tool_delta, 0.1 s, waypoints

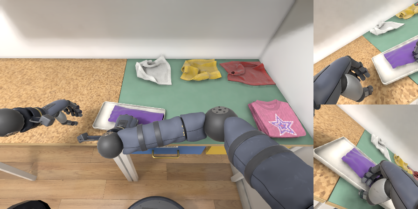R -131 580 315, 2 98 19, 9 -19 98, 17, tips 15 31 124, 21 63 126, 4 63 125, -13 63 122, -27 65 110. L -319 510 328, 24 96 11, -12 14 -98, 21, tips 15 -29 124, 21 -65 125, 4 -65 125, -13 -65 121, -27 -66 109. Base. Head 5 52. Camera 1401, 0 79 62, 100 0 0

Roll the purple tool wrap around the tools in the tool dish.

R501506501500500500499t500500500i500498500m500500500r500500500 L500500500500499500501t500501500i500500501m500499500r500500500l499501500 B500500500 E497498
